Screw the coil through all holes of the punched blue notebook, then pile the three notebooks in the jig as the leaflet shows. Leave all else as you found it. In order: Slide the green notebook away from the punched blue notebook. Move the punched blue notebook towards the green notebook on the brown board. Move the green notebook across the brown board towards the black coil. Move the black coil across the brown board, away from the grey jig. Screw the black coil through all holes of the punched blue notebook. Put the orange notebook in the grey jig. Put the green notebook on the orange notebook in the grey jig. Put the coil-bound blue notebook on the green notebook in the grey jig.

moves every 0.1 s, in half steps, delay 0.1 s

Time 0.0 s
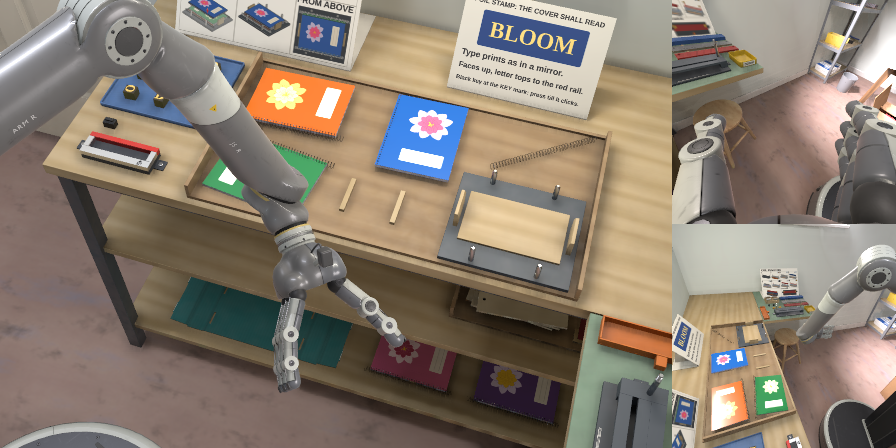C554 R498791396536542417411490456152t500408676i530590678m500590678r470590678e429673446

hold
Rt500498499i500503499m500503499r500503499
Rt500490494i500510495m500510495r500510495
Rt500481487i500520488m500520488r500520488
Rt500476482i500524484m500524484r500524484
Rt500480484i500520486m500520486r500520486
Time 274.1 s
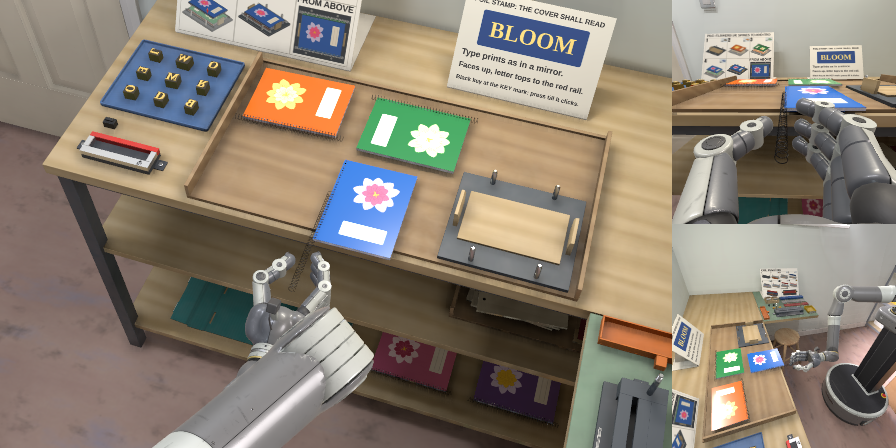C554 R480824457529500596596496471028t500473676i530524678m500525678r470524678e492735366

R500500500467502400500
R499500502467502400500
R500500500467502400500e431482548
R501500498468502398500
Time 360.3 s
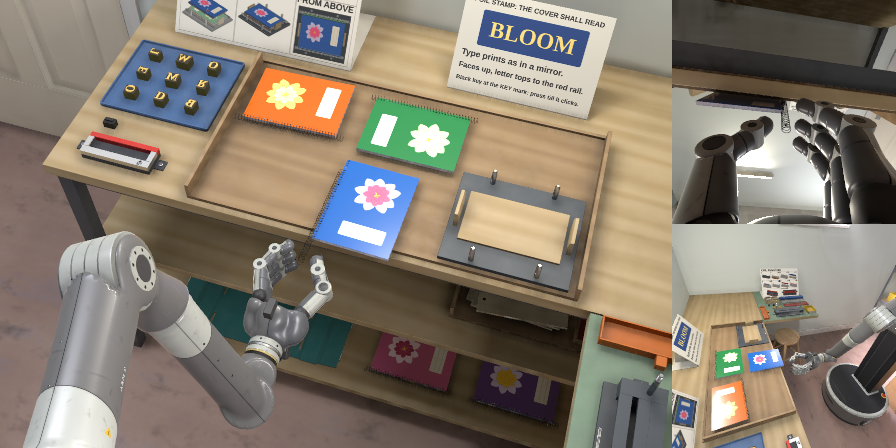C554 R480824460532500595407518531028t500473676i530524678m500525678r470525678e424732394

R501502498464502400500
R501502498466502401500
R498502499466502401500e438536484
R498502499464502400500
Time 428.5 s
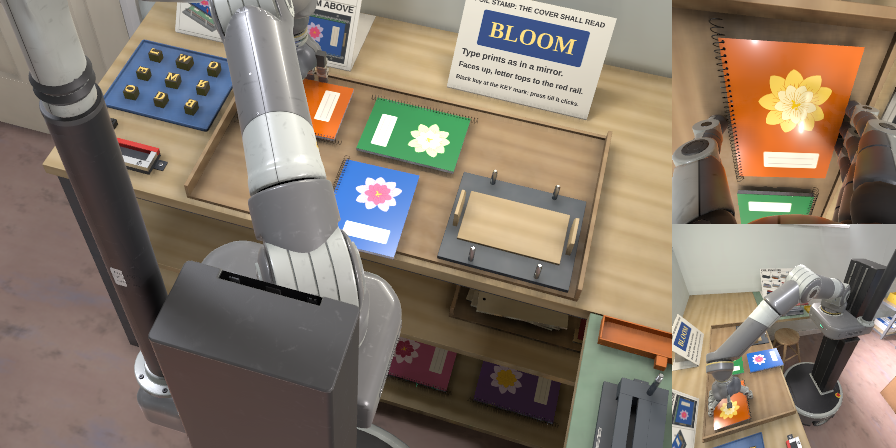C554 R476821558500600501529499596152t500411675i530587678m500587678r470587678e468693478

Rt500521507i500491504m500490504r500491504
Rt500530507i500485504m500485504r500485504
Ri500486504m500485504
hold
hold
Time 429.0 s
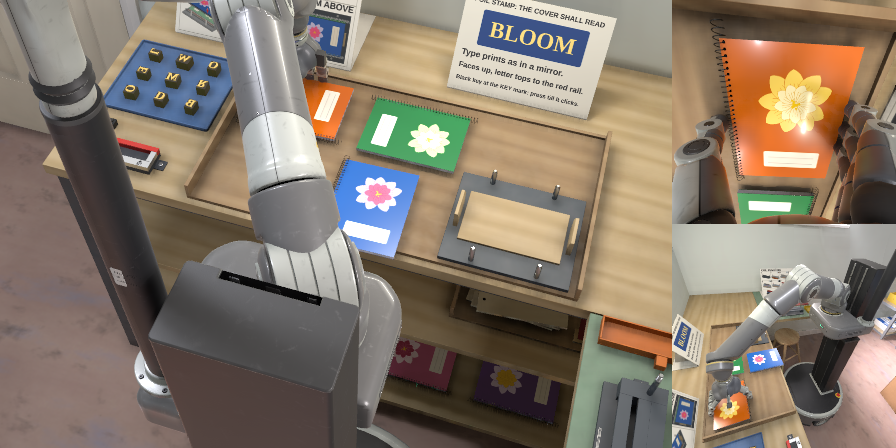C554 R476821558500600501529499596150t500412677i530586679m500586679r470586679e468693478

R500498500
R500494500
R500484500
R500472500
R500458500
R500450500
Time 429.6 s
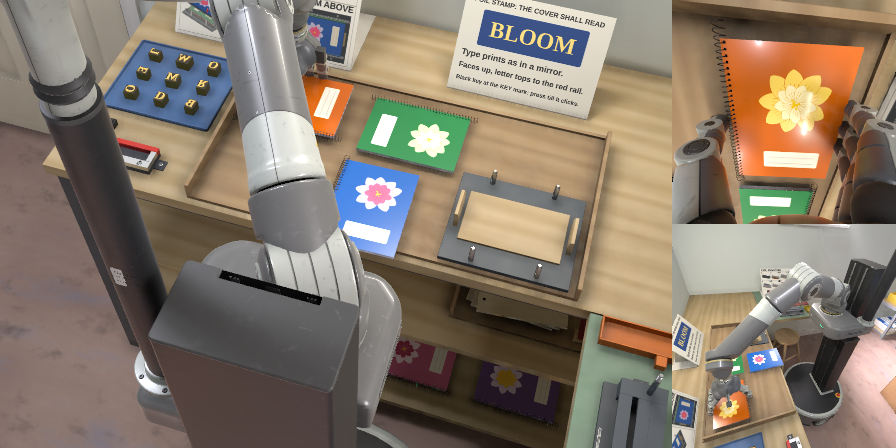C554 R476818558500600501529499596150t500412677i530586679m500586679r470586679e468691478

R501456498
R501470498
R500486500
hold
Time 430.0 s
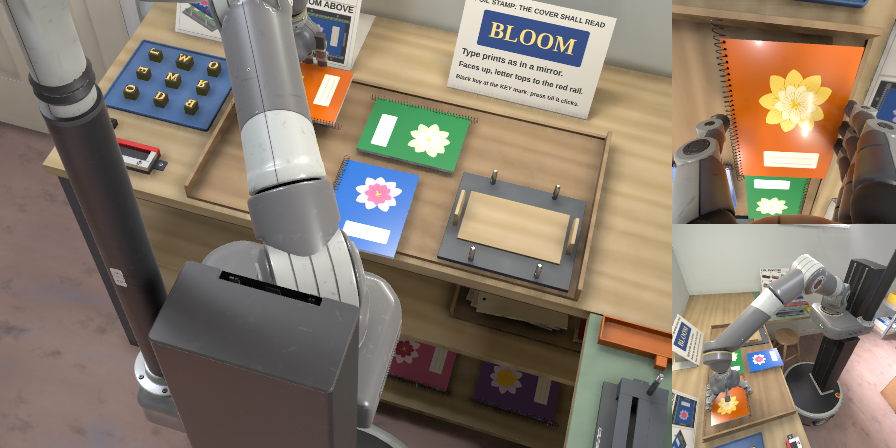C554 R476809558500600501529499596150t500412677i530586679m500586678r470586679e468686475

hold
hold
R516494487
R534488473
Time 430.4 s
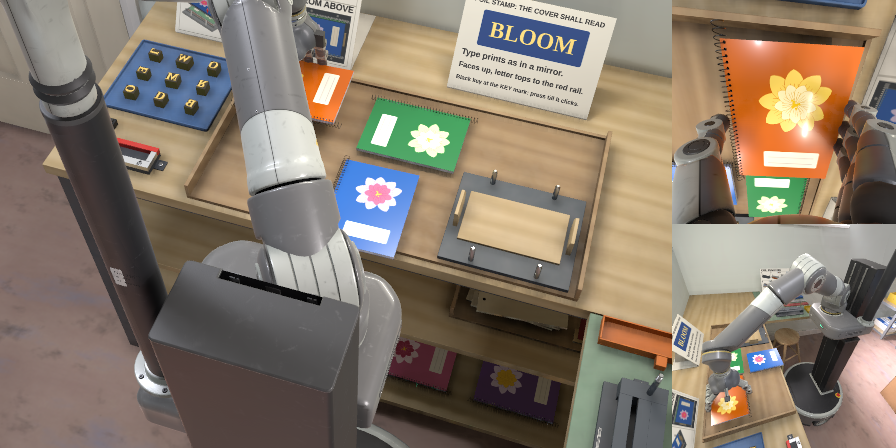C554 R476809558500600501529499596150t500412677i530586679m500586678r470586679e468686475

R555482457
R572478442
R579480435499500502500
R582484435e534456476
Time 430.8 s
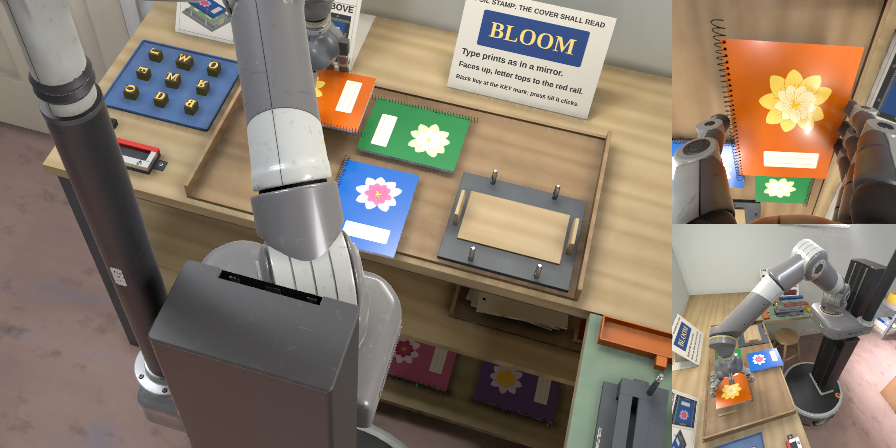C554 R490805547500600501529499596150t500412677i530586679m500586678r470586679e474676471

R582492435e533464478
R579494435
R582496435497502500500
R582498435
